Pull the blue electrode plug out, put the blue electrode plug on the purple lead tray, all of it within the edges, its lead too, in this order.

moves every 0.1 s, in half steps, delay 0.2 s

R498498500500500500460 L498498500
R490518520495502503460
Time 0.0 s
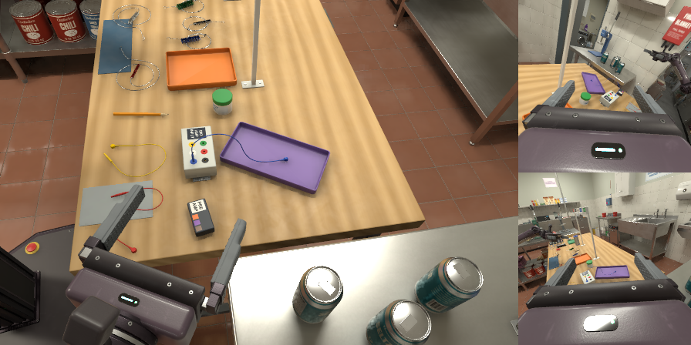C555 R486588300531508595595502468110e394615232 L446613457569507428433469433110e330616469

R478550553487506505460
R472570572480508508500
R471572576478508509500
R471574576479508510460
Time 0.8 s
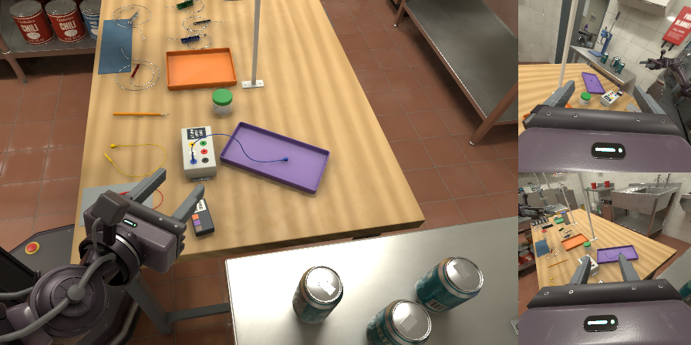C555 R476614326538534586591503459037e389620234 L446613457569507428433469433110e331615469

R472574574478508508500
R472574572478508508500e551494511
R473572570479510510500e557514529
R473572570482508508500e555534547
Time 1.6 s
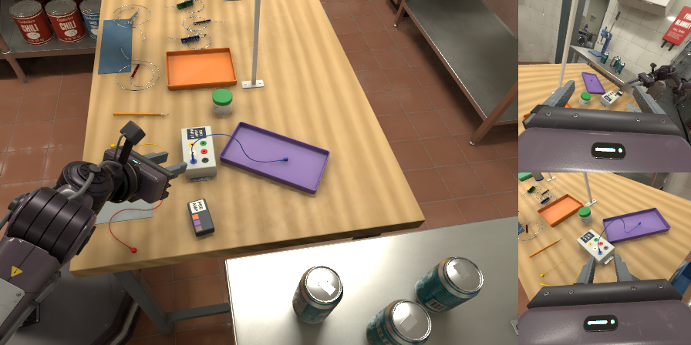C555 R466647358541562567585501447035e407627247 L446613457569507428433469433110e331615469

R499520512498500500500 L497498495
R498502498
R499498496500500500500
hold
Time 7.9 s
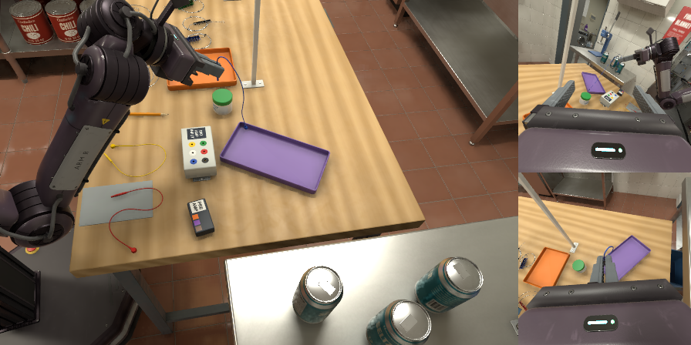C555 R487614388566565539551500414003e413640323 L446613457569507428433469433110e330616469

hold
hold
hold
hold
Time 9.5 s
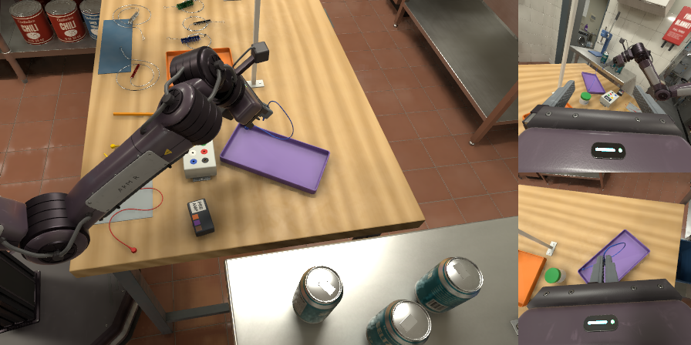C555 R513641381551578535550506414003e425634314 L446613457569507428433469433110e330616469

R521578490475498521500
R518568494473498519500
R513558497473498519500
R506550501474498517500
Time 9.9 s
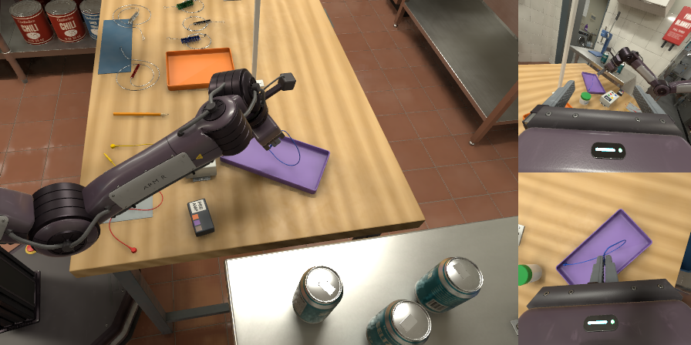C555 R518658379537591521551498414003e433626316 L446613457569507428433469433110e330616469

R503544503475496513500
R502538500478496509500
R498520498487498505500
hold
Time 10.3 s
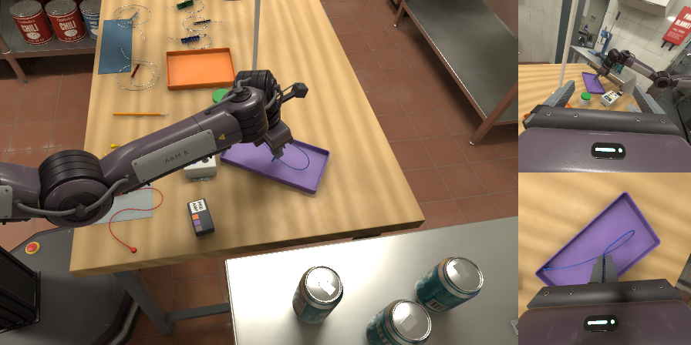C555 R520668380527596505554489416003e437616321 L446613457569507428433469433110e330616469

hold
hold
R497498497
hold
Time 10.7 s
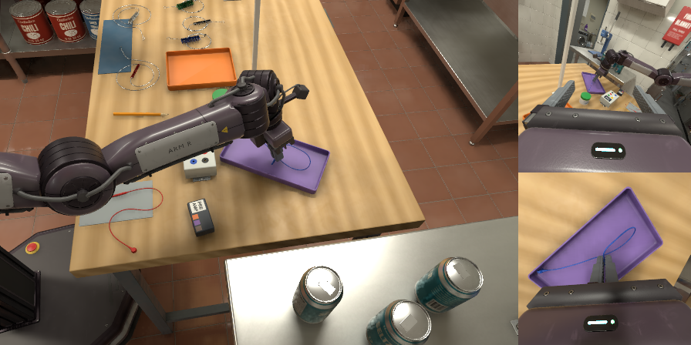C555 R520670380526597501554487417003e439612324 L446613457569507428433469433110e330616469

R494498499
hold
hold
hold
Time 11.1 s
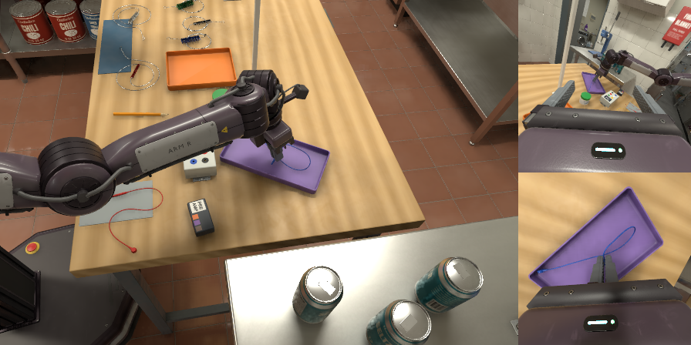C555 R520670380526597501554487417003e439612324 L446613457569507428433469433110e330616469

hold
hold
hold
hold
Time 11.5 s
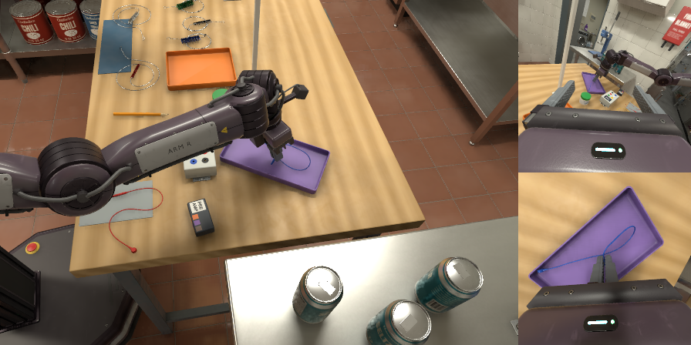C555 R520670380526597502554487417003e438612324 L446613457569507428433469433110e330616469

hold
hold
hold
hold
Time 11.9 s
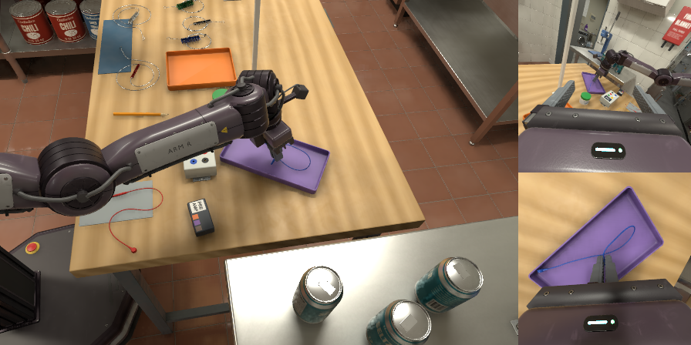C555 R520670380526597502554487417003e438612324 L446613457569507428433469433110e330616469

hold
R497498497500500500519
hold
hold
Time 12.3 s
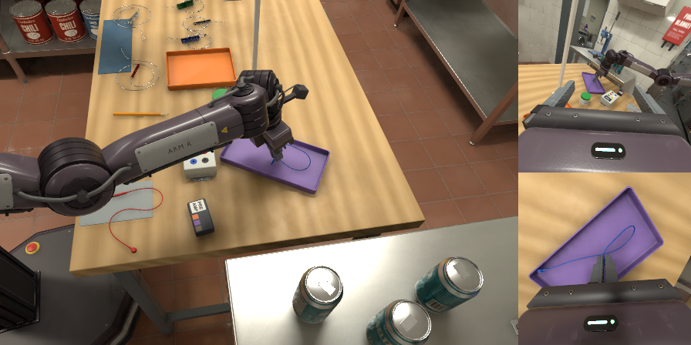C555 R520670380526597501554487417003e438612324 L446613457569507428433469433110e330616469

hold
hold
hold
R495488497
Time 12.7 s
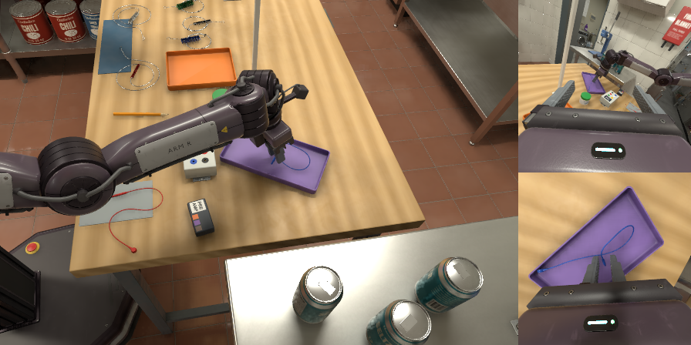C555 R520670380526597501554487417022e438612324 L446613457569507428433469433110e330616469

R491466496
R486448497505500497500
R486442497508500493500e489524494
R488440497511500488500
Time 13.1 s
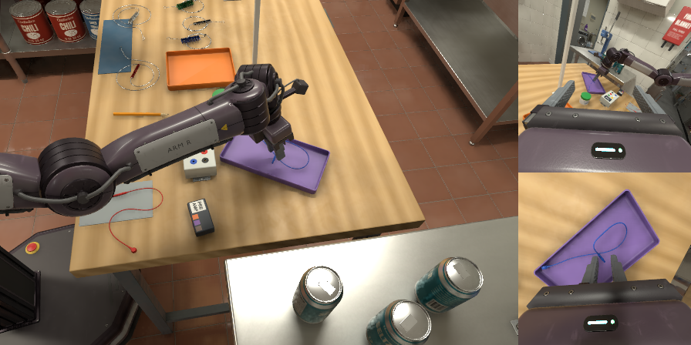C555 R518664380527596503554487417022e438613323 L446613457569507428433469433110e330616469

R492436500516498483500
R494436501520498482500
R494436501521498480500
R493434503521498478500
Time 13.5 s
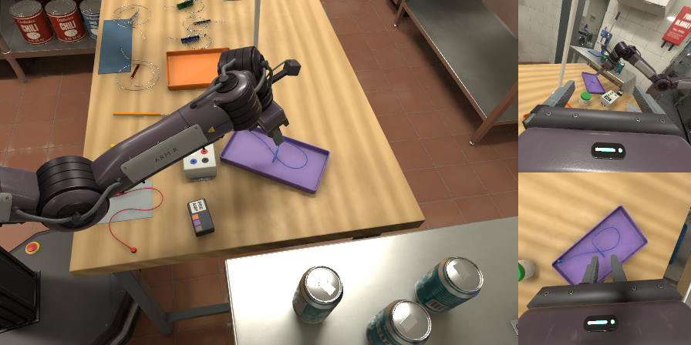C555 R517652381536592512554490416022e435620321 L446613457569507428433469433110e330616469

R493432503521498478500
R496442501518498483500
R496470499510498492500
R498492498
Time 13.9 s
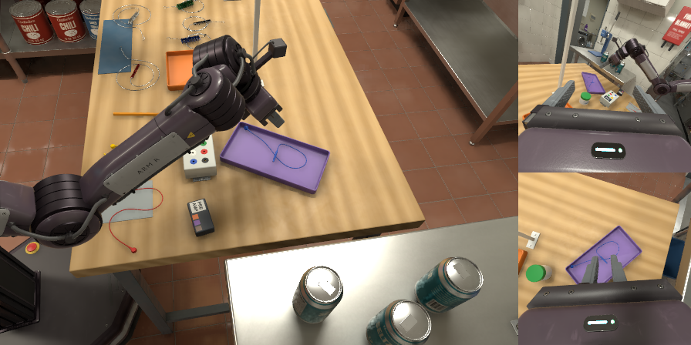C555 R516637382550582527554494416022e431627317 L446613457569507428433469433110e330616469

hold
hold
hold
hold
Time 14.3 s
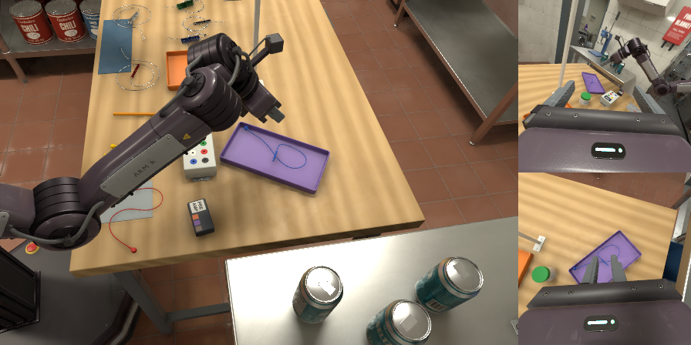C555 R516636382552581529554495416022e431627316 L446613457569507428433469433110e330616469

hold
hold
hold
hold
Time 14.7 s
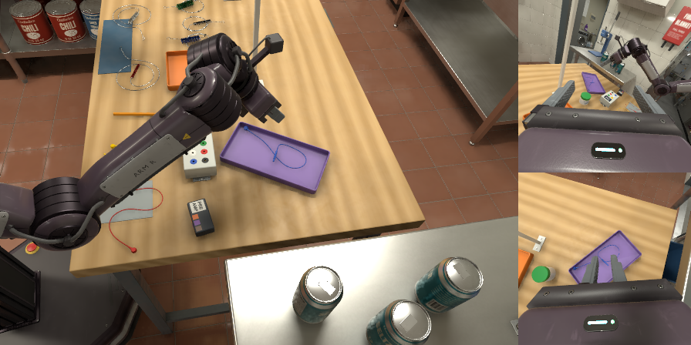C555 R516635382552581529554495416022e431627316 L446613457569507428433469433110e330616469

hold
hold
hold
hold
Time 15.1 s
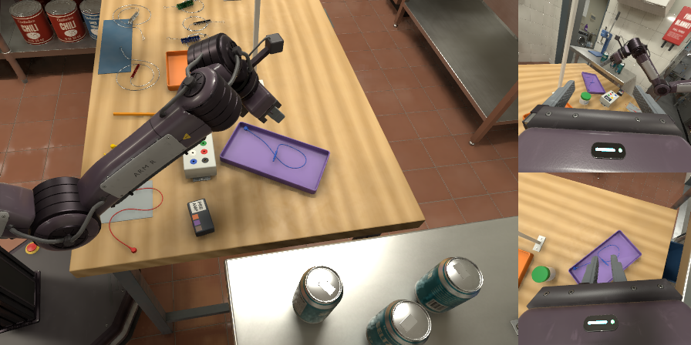C555 R516636382552581529554495416022e431627316 L446613457569507428433469433110e330616469

hold
hold
hold
hold
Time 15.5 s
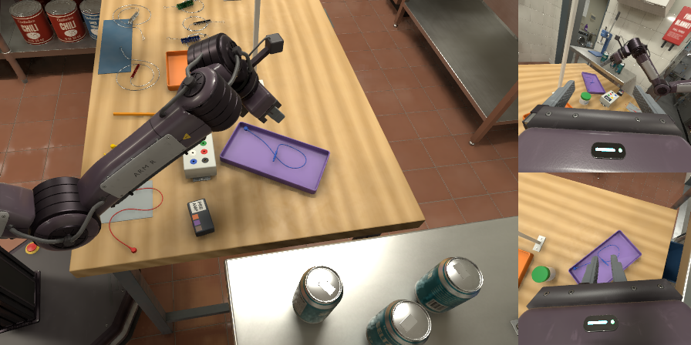C555 R516636382552581529554495416022e431627316 L446613457569507428433469433110e330616469

hold
hold
hold
hold
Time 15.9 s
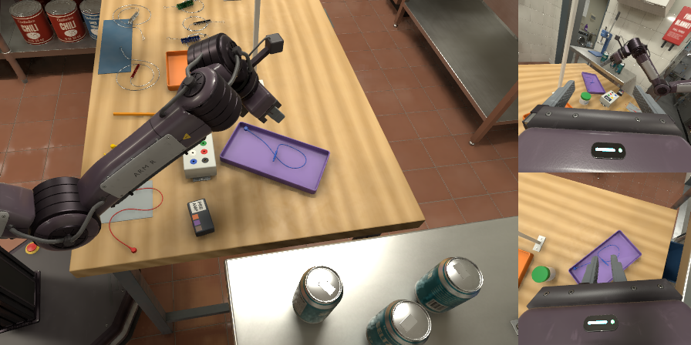C555 R516636382552581529554495416022e431627316 L446613457569507428433469433110e330616469

hold
hold
hold
hold
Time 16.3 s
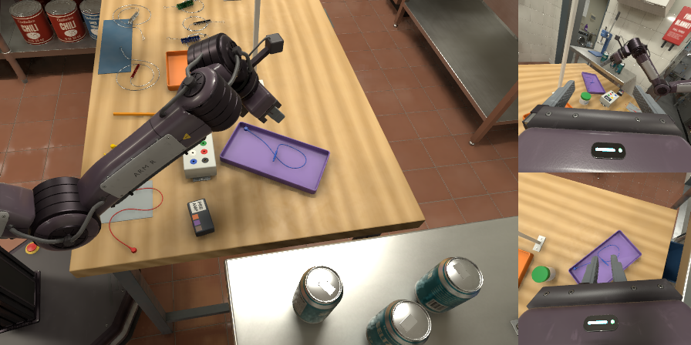C555 R516636382552581529554495416022e431627316 L446613457569507428433469433110e330616469

hold
hold
